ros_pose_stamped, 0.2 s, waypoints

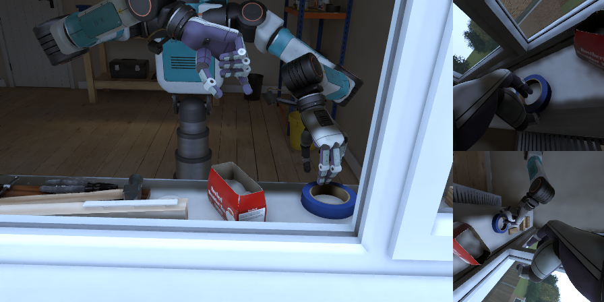R 626 141 248, 63 32 -71, -45 89 0, 24, tips 15 18 122, 15 77 123, 6 36 87, -9 32 78, -18 32 70. L 566 326 53, 0 0 -100, -90 -45 0, 40, tips 15 -20 122, 23 -75 123, 7 -75 123, -8 -31 78, -19 -32 71. Camera 1270 138 419, -91 -1 -41, -2 100 2
right_pose: {position: {x: 0.6261, y: 0.1407, z: 0.2482}, orientation: {x: -0.212, y: 0.900, z: 0.088, w: 0.371}}
right_gripper: {position: 0.0240}
right_thumb: {thumb_x: 0.0149, thumb_y: 0.0176, thumb_z: 0.1221}
right_index: {index_x: 0.0151, index_y: 0.0771, index_z: 0.1232}
right_middle: {middle_x: 0.0063, middle_y: 0.0361, middle_z: 0.0871}
right_ring: {ring_x: -0.0088, ring_y: 0.0316, ring_z: 0.0785}
right_little: {little_x: -0.0179, little_y: 0.0318, little_z: 0.0705}
left_pose: {position: {x: 0.5663, y: 0.3264, z: 0.0529}, orientation: {x: 0.850, y: -0.527, z: 0.000, w: 0.001}}
left_gripper: {position: 0.0404}
left_thumb: {thumb_x: 0.0149, thumb_y: -0.0195, thumb_z: 0.1220}
left_index: {index_x: 0.0233, index_y: -0.0747, index_z: 0.1230}
left_middle: {middle_x: 0.0067, middle_y: -0.0752, middle_z: 0.1230}
left_ring: {ring_x: -0.0085, ring_y: -0.0314, ring_z: 0.0779}
left_little: {little_x: -0.0185, little_y: -0.0319, little_z: 0.0706}

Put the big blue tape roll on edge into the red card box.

right_pose: {position: {x: 0.6263, y: 0.1408, z: 0.2480}, orientation: {x: -0.212, y: 0.900, z: 0.088, w: 0.371}}
right_gripper: {position: 0.0242}
right_thumb: {thumb_x: 0.0150, thumb_y: 0.0171, thumb_z: 0.1217}
right_index: {index_x: 0.0149, index_y: 0.0773, index_z: 0.1231}
right_middle: {middle_x: 0.0055, middle_y: 0.0365, middle_z: 0.0865}
right_ring: {ring_x: -0.0088, ring_y: 0.0310, ring_z: 0.0773}
right_little: {little_x: -0.0181, little_y: 0.0322, little_z: 0.0705}
left_pose: {position: {x: 0.5659, y: 0.3277, z: 0.0263}, orientation: {x: 0.850, y: -0.527, z: 0.000, w: 0.001}}
left_gripper: {position: 0.0362}
left_thumb: {thumb_x: 0.0149, thumb_y: -0.0225, thumb_z: 0.1221}
left_index: {index_x: 0.0233, index_y: -0.0737, index_z: 0.1230}
left_middle: {middle_x: 0.0067, middle_y: -0.0742, middle_z: 0.1230}
left_ring: {ring_x: -0.0085, ring_y: -0.0313, ring_z: 0.0775}
left_little: {little_x: -0.0177, little_y: -0.0323, little_z: 0.0709}
